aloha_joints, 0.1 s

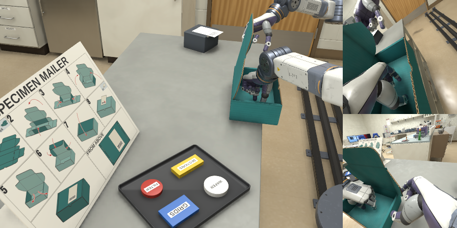R joints 58 47 -53 105 77 -50 51, 581 -80 914, -10 70 -71, 98 19 5, 34, tips 14 14 124, 14 83 125, 6 44 74, -10 40 66, -22 39 60. L joints 89 42 -102 99 97 -41 -15, 545 82 798, 1 0 -100, -38 93 -1, 24, tips 15 -19 125, 15 -73 125, 6 -44 74, -10 -40 66, -22 -40 59. Torso joints 568. Base. Camera 564 1031 1374, 23 -79 -57, -96 -28 0
[1.561, 0.734, -1.787, 1.734, 1.685, -0.715, -0.265, 0.25, 0.015, -0.019, 0.125, 0.015, -0.073, 0.125, 0.006, -0.044, 0.074, -0.010, -0.040, 0.066, -0.022, -0.040, 0.059, 1.015, 0.821, -0.926, 1.832, 1.340, -0.866, 0.889, 0.36, 0.014, 0.014, 0.124, 0.014, 0.083, 0.125, 0.006, 0.044, 0.074, -0.010, 0.040, 0.066, -0.022, 0.039, 0.060, 0.568, 0.000, 0.000, 0.000]

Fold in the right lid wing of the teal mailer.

[1.545, 0.732, -1.794, 1.725, 1.681, -0.706, -0.274, 0.10, 0.017, -0.025, 0.124, 0.015, -0.071, 0.125, 0.006, -0.044, 0.074, -0.010, -0.040, 0.066, -0.021, -0.040, 0.060, 0.982, 0.800, -0.961, 1.996, 0.956, -0.870, 1.293, 0.34, 0.015, 0.014, 0.124, 0.015, 0.079, 0.125, 0.006, 0.044, 0.074, -0.010, 0.041, 0.066, -0.022, 0.039, 0.060, 0.568, 0.000, 0.000, 0.000]
